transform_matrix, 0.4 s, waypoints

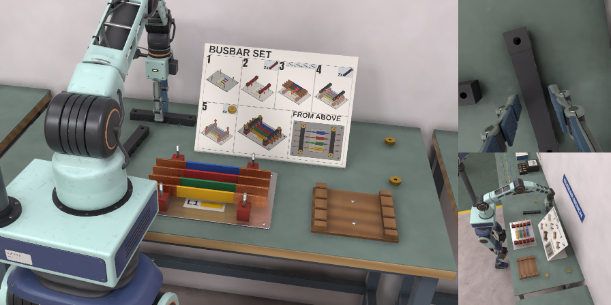R 659 102 37, -1 0 -100, 100 9 -1, 44. Base. Camera -726 -442 860, 81 19 -55, 25 -97 3
matrix: -0.091 0.996 -0.008 0.659 0.996 0.091 0.001 0.102 0.002 -0.008 -1.000 0.037; gripper: 0.044
base: 0.000 0.000 0.000

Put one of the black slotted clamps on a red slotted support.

matrix: -0.091 0.996 -0.007 0.659 0.996 0.091 0.001 0.102 0.002 -0.007 -1.000 0.034; gripper: 0.016
